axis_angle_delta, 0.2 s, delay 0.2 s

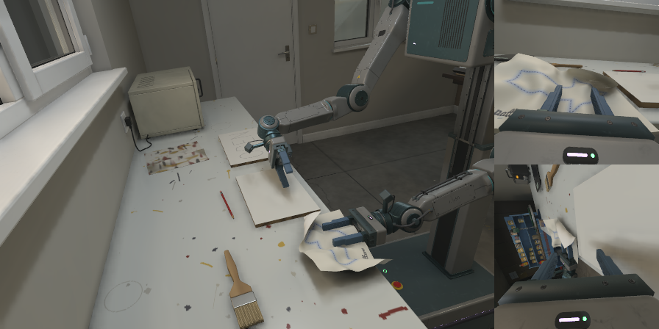R 692 89 79, 0 87 -50, 0 -50 -87, 76. L 649 310 13, 100 -4 -1, -4 -100 -2, 55. Camera 949 892 565, -15 -88 -45, -97 22 -11

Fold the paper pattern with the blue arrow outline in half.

right position: 0.1 0.0 -0.1; rotation: -0.76 0.65 0.00 0.1
left position: -0.1 0.2 -0.1; rotation: 0.99 0.12 0.00 3.7; gripper: 5.5
